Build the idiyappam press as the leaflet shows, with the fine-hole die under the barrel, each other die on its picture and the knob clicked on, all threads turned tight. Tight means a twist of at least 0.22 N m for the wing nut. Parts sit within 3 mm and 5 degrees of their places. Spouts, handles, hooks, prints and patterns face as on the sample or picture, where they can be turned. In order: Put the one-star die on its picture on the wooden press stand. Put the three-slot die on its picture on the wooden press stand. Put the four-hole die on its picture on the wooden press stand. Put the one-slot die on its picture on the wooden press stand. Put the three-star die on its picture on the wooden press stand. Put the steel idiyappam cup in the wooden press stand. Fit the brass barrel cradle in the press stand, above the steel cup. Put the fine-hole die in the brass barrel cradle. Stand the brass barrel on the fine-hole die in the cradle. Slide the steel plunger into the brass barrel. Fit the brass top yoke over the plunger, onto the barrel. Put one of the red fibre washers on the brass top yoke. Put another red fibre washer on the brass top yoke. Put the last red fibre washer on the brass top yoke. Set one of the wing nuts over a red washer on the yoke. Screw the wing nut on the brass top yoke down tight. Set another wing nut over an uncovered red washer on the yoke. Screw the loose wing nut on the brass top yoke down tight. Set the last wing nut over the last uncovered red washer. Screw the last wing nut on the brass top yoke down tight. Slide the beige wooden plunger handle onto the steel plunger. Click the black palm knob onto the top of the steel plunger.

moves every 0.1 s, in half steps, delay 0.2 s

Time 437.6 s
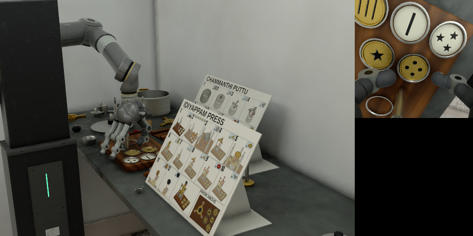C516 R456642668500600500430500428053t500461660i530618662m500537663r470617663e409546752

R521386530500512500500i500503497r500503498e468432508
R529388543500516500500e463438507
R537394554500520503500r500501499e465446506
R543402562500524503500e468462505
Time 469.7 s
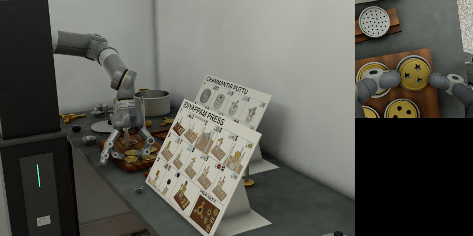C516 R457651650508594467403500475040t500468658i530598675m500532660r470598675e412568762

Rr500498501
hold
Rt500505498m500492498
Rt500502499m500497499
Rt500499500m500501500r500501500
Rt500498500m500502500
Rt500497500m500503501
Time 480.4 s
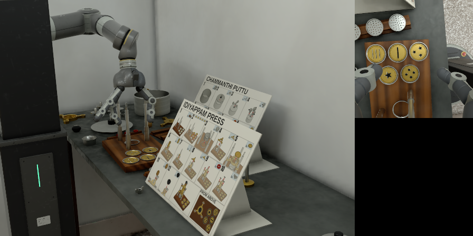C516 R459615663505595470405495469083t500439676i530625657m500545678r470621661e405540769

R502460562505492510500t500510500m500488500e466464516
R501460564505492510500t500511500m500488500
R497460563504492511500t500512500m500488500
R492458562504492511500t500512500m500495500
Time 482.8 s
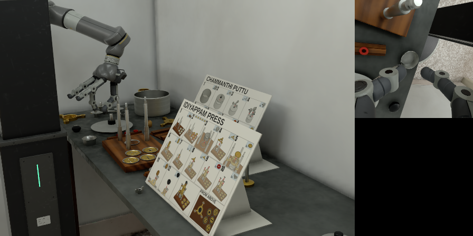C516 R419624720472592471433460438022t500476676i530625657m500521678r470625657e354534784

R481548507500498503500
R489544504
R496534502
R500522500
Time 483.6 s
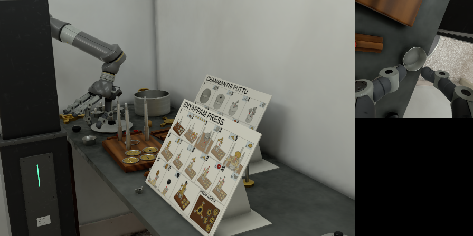C516 R414638722471591471435458436023t500476676i530625657m500522678r470625657e351543785

R500502500499498502500
R497512503499488502500
R493524505502478501500
R492532506502472501500
R493534505500474500500
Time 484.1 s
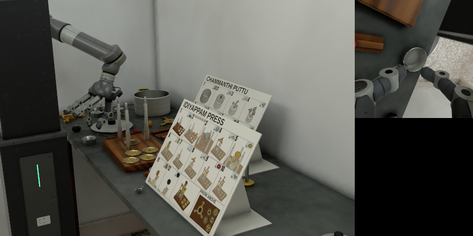C516 R414640723472591468440458432023t500476676i530625657m500522678r470625657e349545785

R496536505500484500500
R499534502
R500528500e496530499
R500522500e496526499
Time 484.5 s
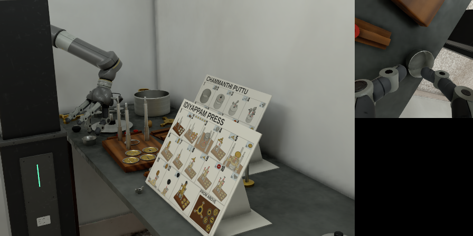C516 R413648723476590465451457424023t500476676i530625657m500522678r470625657e345550784

R500512500e497510500
Re500504500
hold
R498500499
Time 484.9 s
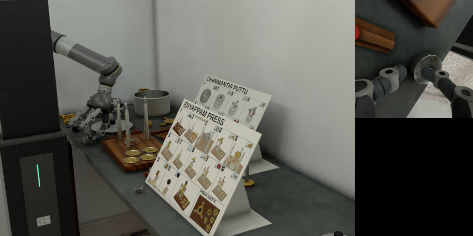C516 R413652723476591465451458424022t500476676i530625657m500522678r470625657e344554784

Rt500504500m500496500
Rt500505500m500495500
Rt500505500
Rt500505500m500495500
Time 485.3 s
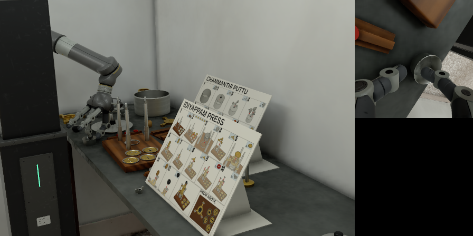C516 R413652723476591465451458424019t500478676i530625657m500520678r470625657e344554784

Rt500505500m500495500
Rt500505500m500495500
Rt500505500m500495500
Rt500505500m500495500
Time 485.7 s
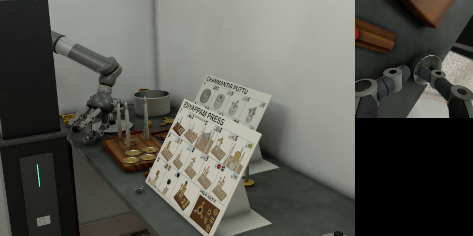C516 R413652723476591465451458424007t500483676i530625657m500514678r470625657e344554784

Rt500505500m500495500
Rt500501499m500497499
Rt500504498i500498502m500492496r500497502
Rt500507496i500494505m500487493r500493506
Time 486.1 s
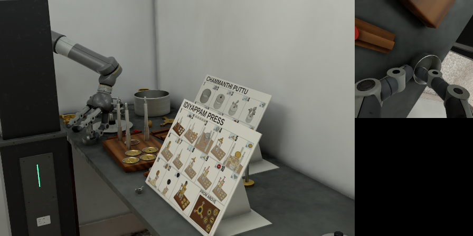C516 R413652723476591465451458424000t500487676i530625657m500511679r470625657e344554784

Rt500509496i500491508m500486493r500493506
Rt500510496i500492507r500492506
Rt500509496i500492506r500492506
Ri500492506r500492506
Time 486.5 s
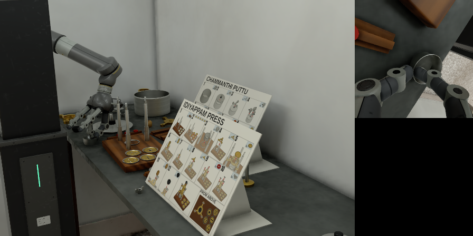C516 R413652723476591465451458424000t500488675i530617663m500509677r470618663e344554784

Ri500494504r500492505
R500498500i500498501r500492505
R500484500r500492505
R500468500i500502499r500492505
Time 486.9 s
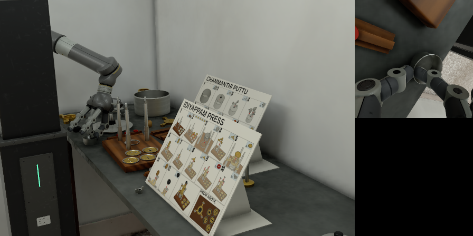C516 R413652723476591465451458424000t500488675i530607671m500509677r470609669e344554784

R503442500r500492504
R506418500500498500500
R518396491498492499500
R530384486497488500500r500496501
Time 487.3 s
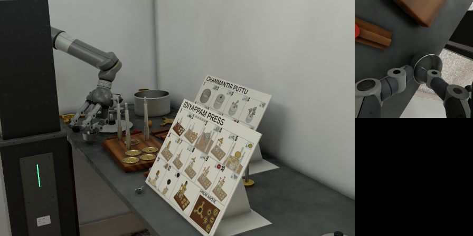C516 R413642723477591465451458424000t500488675i530606672m500509677r470599675e343544784

R540378481499486502500
R544380479499484502500
R546382476499482502500
R552386476499480502500
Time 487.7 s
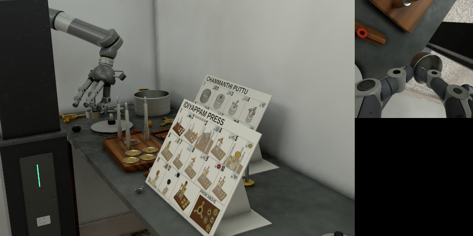C516 R420617720481591463458458419000t500488675i530607671m500509677r470594676e346525782

R560406472497476500500
R567432468498474499500
R571474466498472499500
R574514466498472499500
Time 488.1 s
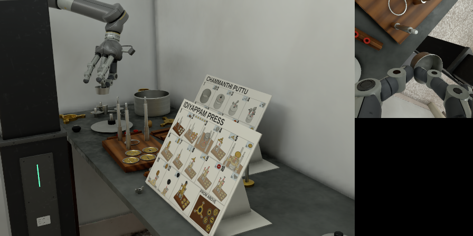C516 R434593713488591460474458413000t500488675i530607671m500509677r470594676e353511777

R571546469498472499500
R563568472498476499500e558538510
R540586481498484499500
R516598493
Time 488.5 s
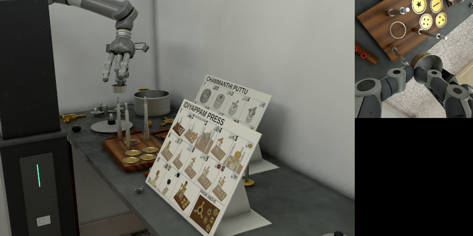C516 R448599707495591458490458410000t500488675i530607671m500509677r470594676e366514778

R503608500
R499610502
R499592502
R498562499
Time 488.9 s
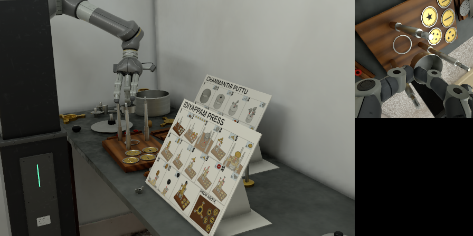C516 R451621705496590457494457410000t500488675i530607671m500509677r470594676e373527780

R498532499
hold
hold
Rt500508497m500489496
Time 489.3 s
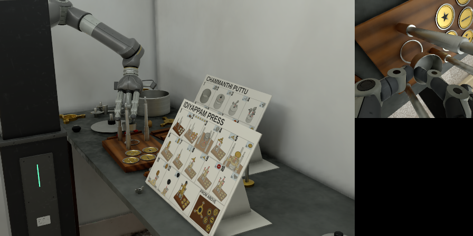C516 R451632705497590457494457410000t500488675i530607671m500509677r470594676e375532781

R500502500501500498500t500506498m500491497
R504516498505504497500
R510532495510510495500t500507497m500490496
R511544493507510495500t500508497m500489495
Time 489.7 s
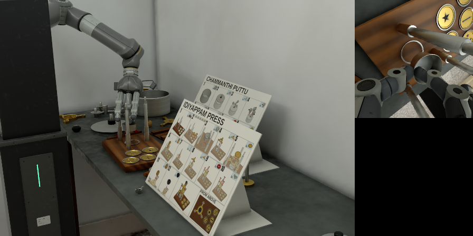C516 R452633705498591458494458409000t500488676i530607671m500510678r470594676e376532781

R508546496507508495500t500509496m500487494e518532500
R504536498e514526499
R501524498
R500510500
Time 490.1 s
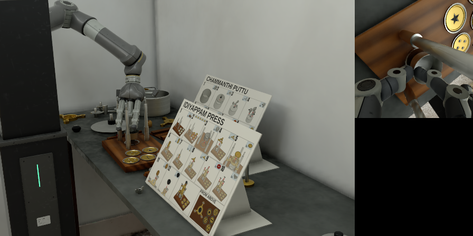C516 R453642704497593464486464408000t500488676i530607671m500509678r470594676e381537780

hold
hold
R500500500
Rt500507497m500490496
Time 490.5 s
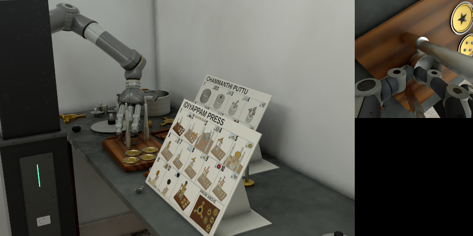C516 R454644704498593464486464408000t500488675i530607671m500509678r470594676e381538780

Rt500502499i500501500m500497499
Rt500499500m500501500
Rt500498500m500502500
Rt500497500m500503500
Rt500496500i500499501m500504500
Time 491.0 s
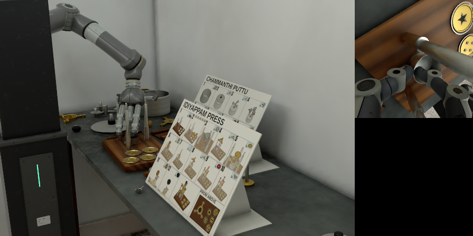C516 R454644704498593464486464408001t500487676i530607671m500511678r470594676e381538780

Rt500493500i500508494m500506500r500514493
Ri500512491r500517491
Rt500496500i500508494r500521488
Rm500502500r500515490
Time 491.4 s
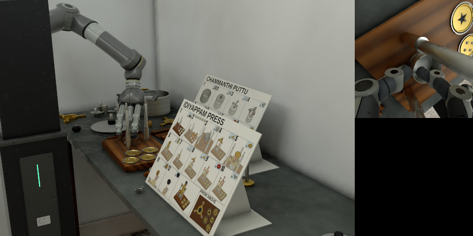C516 R454644704498593464486464408010t500482676i530610669m500516678r470601673e381538780

Ri500511491r500512491
Rr500509493
Ri500508493
hold
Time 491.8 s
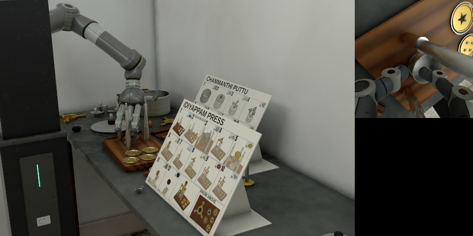C516 R454644704498593464486464408016t500479676i530619662m500518678r470620661e381538780

Ri500502498
R500498500t500496500i500503497m500504500
R500480500t500488500m500512500
R500458500t500480500m500520500
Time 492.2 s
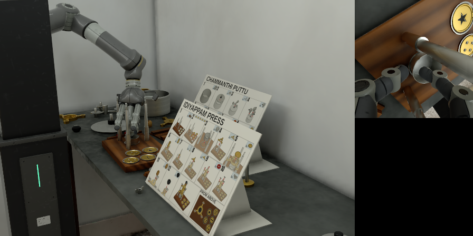C516 R454644704498593464486464408017t500479676i530622659m500519678r470625657e381538780

R500430500t500474500m500526500
R500406500t500476500m500523500
R500392500
R500388500
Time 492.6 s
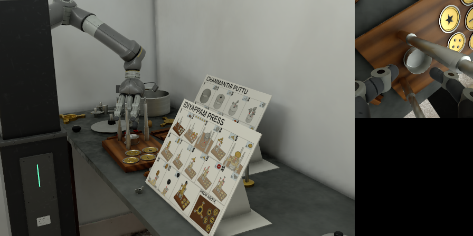C516 R454630705498593464486464408066t500455676i530622659m500544678r470624657e378528779

R494400508
R488420521500504500500
R473436550504508498500
R457448579505510497500e418480504
